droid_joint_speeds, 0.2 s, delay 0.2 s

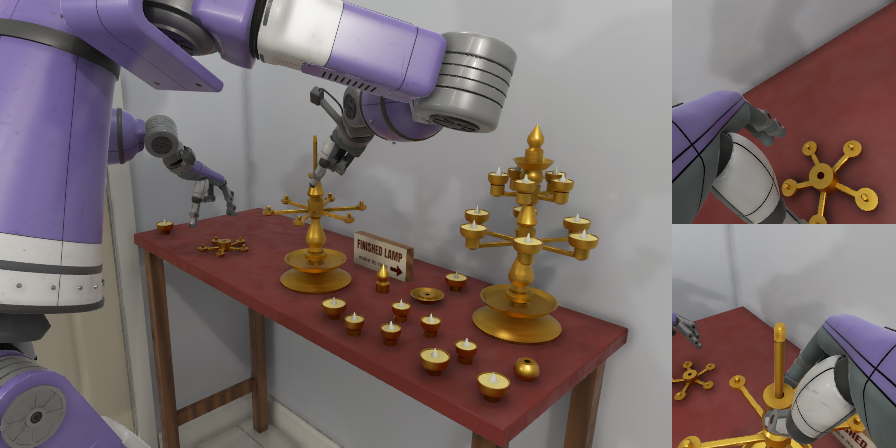R joints 81 60 -78 115 66 -33 48, 472 -86 211, -12 52 -85, 95 32 7, 6, tips 16 31 124, 16 60 126, 7 45 63, -10 43 55. L joints 48 50 -47 105 28 -57 42, 503 220 83, 2 0 -100, -99 12 -2, 96, tips 15 9 124, 24 -105 125, 6 -105 125, -10 -40 66. Torso joints 465. Base. Camera -406 -649 431, 82 49 -29, 51 -86 1

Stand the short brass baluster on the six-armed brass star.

[0.01, 0.00, 0.00, 0.00, 0.01, -0.01, 0.00, 0.89, 0.001, -0.011, 0.000, -0.001, 0.011, 0.001, 0.000, 0.000, 0.000, 0.000, 0.000, 0.000, -0.02, -0.25, -0.06, -0.34, -0.18, 0.17, -0.03, 0.35, 0.000, -0.034, 0.002, 0.000, 0.032, 0.003, 0.000, 0.041, 0.000, 0.000, 0.000, 0.000, 0.000, 0.000, 0.000, 0.00]
